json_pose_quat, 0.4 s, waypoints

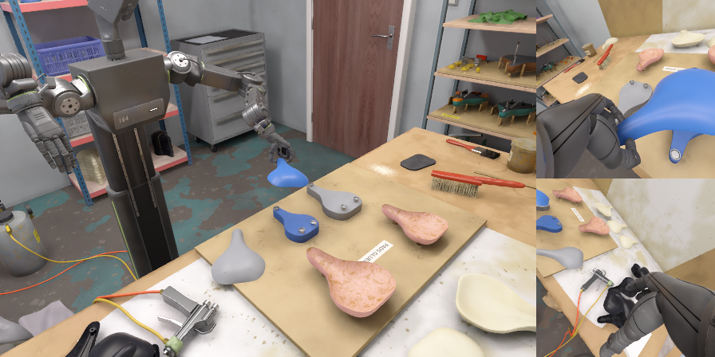R 434 -358 479, -20 -3 -98, 97 13 -20, 81, tips 13 -10 103, 18 89 104, 3 90 105, -11 90 102, -24 88 86. L 515 297 201, 20 -30 -93, -61 -79 12, 16, tips 14 -19 91, 14 -58 92, 5 -37 59, -8 -34 52, -18 -34 47. Base. Camera 1305 -547 831, -61 60 -51, 72 69 -6
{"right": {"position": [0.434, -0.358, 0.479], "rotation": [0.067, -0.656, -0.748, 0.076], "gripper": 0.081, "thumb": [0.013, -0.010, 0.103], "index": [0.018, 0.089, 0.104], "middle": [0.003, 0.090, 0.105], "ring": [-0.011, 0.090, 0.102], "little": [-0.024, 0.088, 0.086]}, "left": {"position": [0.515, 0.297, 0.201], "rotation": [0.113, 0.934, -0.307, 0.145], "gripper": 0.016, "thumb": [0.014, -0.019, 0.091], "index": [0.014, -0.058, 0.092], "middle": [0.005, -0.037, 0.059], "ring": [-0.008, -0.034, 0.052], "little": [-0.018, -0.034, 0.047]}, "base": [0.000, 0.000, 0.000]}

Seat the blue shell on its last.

{"left": {"position": [0.544, 0.242, 0.127], "rotation": [0.034, 0.979, -0.133, 0.148], "gripper": 0.001, "thumb": [0.014, -0.023, 0.089], "index": [0.015, -0.053, 0.090], "middle": [0.005, -0.037, 0.058], "ring": [-0.008, -0.034, 0.051], "little": [-0.018, -0.034, 0.048]}}
